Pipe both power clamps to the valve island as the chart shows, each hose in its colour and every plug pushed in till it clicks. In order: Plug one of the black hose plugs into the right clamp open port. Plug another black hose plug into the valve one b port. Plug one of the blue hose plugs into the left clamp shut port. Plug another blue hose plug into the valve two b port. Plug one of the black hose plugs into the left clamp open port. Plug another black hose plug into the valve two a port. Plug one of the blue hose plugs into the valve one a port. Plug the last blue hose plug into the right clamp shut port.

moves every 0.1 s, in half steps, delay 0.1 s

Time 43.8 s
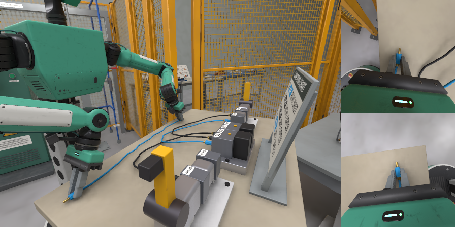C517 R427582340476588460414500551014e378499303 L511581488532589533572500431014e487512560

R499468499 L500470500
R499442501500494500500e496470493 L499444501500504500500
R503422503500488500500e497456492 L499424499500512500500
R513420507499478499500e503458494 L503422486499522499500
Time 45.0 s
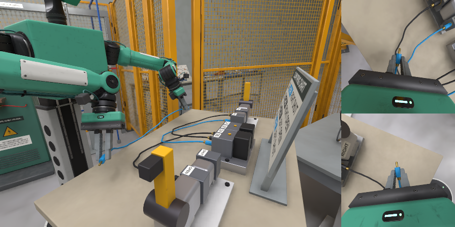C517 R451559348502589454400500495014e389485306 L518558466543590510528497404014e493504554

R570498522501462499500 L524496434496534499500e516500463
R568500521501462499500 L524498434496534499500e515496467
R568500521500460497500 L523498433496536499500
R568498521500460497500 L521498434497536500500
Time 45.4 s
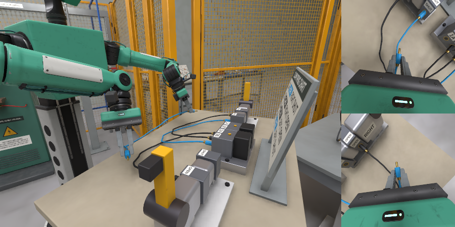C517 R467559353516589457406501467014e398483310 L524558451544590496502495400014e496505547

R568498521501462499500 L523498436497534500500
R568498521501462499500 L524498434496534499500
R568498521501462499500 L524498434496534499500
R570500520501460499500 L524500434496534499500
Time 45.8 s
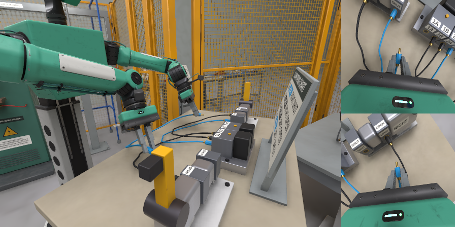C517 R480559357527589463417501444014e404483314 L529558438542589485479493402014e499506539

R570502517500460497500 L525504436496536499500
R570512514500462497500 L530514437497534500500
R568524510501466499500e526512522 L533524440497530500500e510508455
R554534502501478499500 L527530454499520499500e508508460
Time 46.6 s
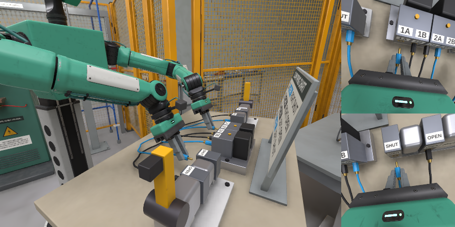C517 R506567359540588477446503416014e413487321 L541567417534589468446491416014e502509525

hold
hold
hold
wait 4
R506498497 L507498493
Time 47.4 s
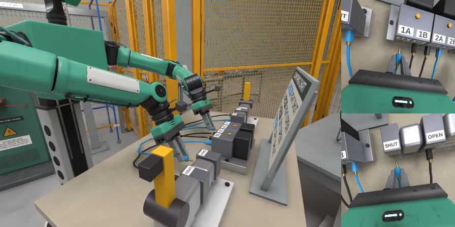C517 R506568359540588476445503416014e413488321 L541568417534589468446491416014e502509524

R513500493 L515500487500498500500
R514500491 L515500487
R513498490 L511498488
R511498491 L511496491
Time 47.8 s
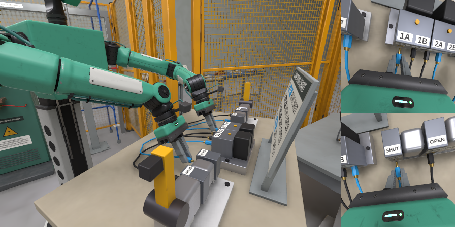C517 R509568358540588476445503416014e414488322 L544568414534589469447491416014e503510521

R511498491 L514496491
R515498490 L515496490
R518498487 L520496488
R524498484 L524496484
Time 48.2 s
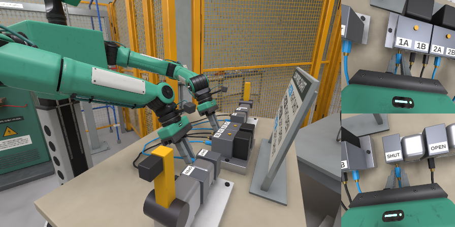C517 R512568356540589477445502416014e415489323 L547568413533589469447491416014e503510519

R524498484 L524496484
R521498484 L524498484
R518498487
hold
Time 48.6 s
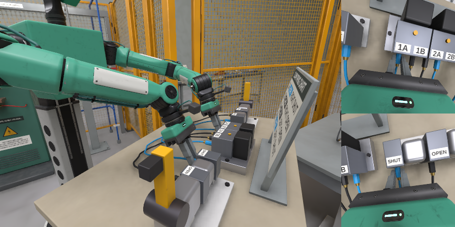C517 R514568355539589477445502416014e416489325 L549568411532590470447491416014e503510515

R513498490 L514496491
R504498496 L506498497
R496498502 L496498502
R493498502 L494496503
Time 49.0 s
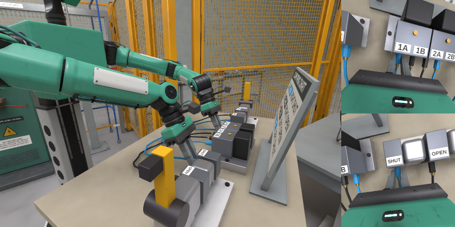C517 R514568355539589477445502416014e416489324 L549568411533589470447491416014e503510516

R493498502
hold
hold
hold
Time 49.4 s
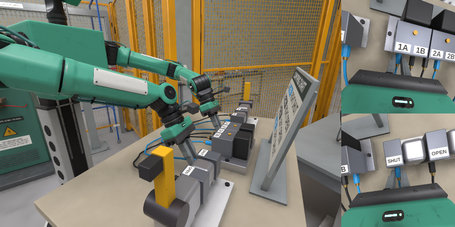C517 R514568355541588477445503416014e415489323 L549568411534589469447491416014e503510517

R496498502500500500516 L497496500500500500516
R496496502
R492488503e506490503 L494486503
R486474506 L489474509e503488506
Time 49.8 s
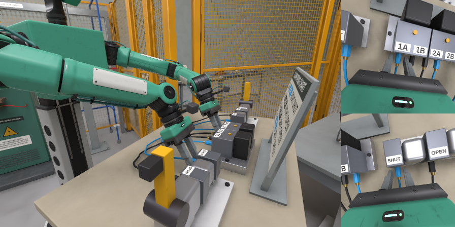C517 R513568355541588477445503416030e415489323 L548568412534589469447491416030e503510517

R475454512 L478456517e503476520
R459436516500500500510 L467436526500500497510
R441426518 L456426541
R433420518500500500515 L454420551500500500515
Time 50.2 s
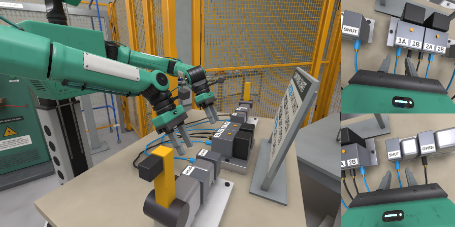C517 R507557358541588477446503416040e413482320 L543557416535588469447491416040e504505523

R432428516 L456428552
R439440511500500503505 L463440548501500501505
R458458507 L472458535
R473474505 L483474520
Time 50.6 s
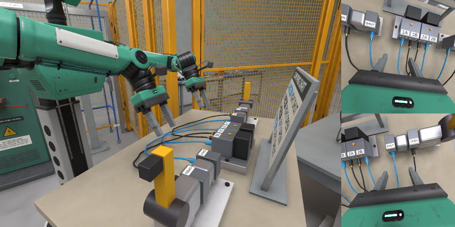C517 R493543361541588477446503416060e404474314 L535543427535588469447491416060e502499535

R487488502500502500500 L492488509
hold
R497498500500500500500
hold
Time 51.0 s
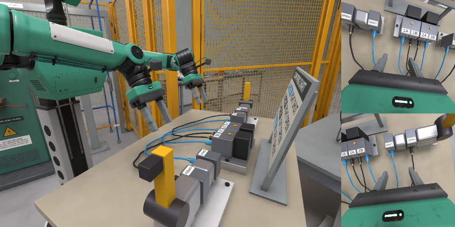C517 R491541362540588476445503416060e403472313 L533541429535589469447491416060e502498538

R497498500
hold
hold
hold
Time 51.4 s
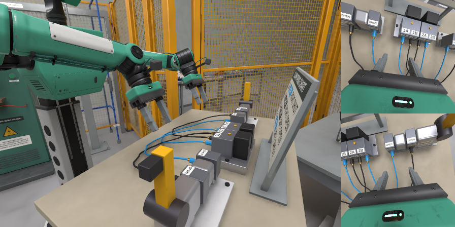C517 R491541362540588476445503416060e402472313 L533541429535589469447491416060e502498538

hold
hold
hold
hold
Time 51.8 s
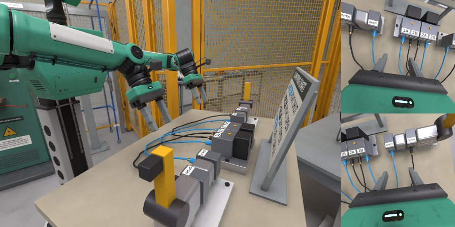C517 R491541362540588476445503416060e402472313 L533541429535589469447491416060e502498538

done
